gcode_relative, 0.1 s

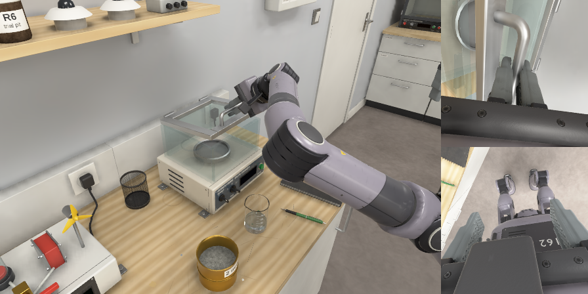R 340 27 396, 0 0 -100, 0 -100 0, 94. L 489 570 304, 55 53 -64, 46 45 77, 12. Camera -318 659 708, 83 -6 -55, -7 -100 -1

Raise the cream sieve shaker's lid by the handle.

T2 G91 G1 X4.5 Y4.8 Z13.8 A0.0 B0.0 C0.0 S8.5
